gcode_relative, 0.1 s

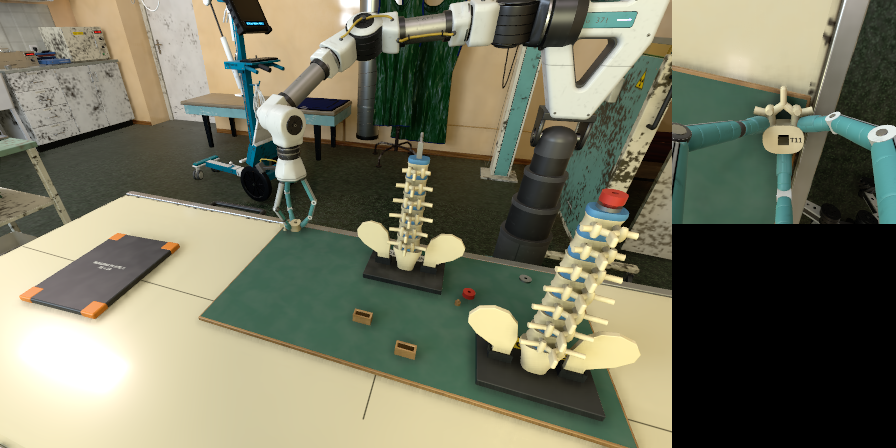R 414 -695 757, 0 0 -100, -95 30 0, 31, tips 0 -23 199, 19 11 199, -18 11 199. Base. Camera 1148 -297 1253, -80 -30 -52, -34 94 -1

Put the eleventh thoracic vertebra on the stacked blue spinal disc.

G91 G1 X0.0 Y0.0 Z0.0 A0.0 B0.0 C0.0 S16.1
